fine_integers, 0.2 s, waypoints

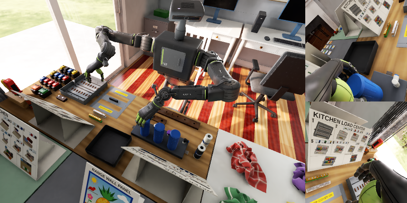R 432 -376 270, -1 -1 -100, 64 -77 0, 58, tips 15 11 124, 21 83 125, 4 84 125, -12 84 122, -27 86 109. L 487 12 166, -1 -1 -100, -78 62 0, 53, tips 15 -13 124, 21 -81 126, 4 -82 125, -13 -75 122, -27 -76 109. Base. Camera 965 262 891, -63 -28 -72, -45 89 5
43153,-37601,26967,29528,10595,-137,5784,1518,1056,12443,2096,8328,12508,406,8352,12544,-1242,8387,12178,-2745,8556,10922,48691,1169,16578,13650,-28204,29,5325,1498,-1329,12430,2142,-8116,12557,386,-8192,12518,-1268,-7491,12159,-2732,-7636,10914,0,0,0

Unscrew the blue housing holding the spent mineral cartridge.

43130,-37589,27004,29527,10598,-125,5824,1532,1026,12444,2093,8400,12558,405,8352,12548,-1245,8368,12176,-2744,8560,10920,48856,1168,16575,19146,-24883,-134,3805,1647,-2075,12437,2094,-7341,12505,401,-7797,12524,-1267,-7471,12155,-2725,-7620,10915,-8,-17,-1
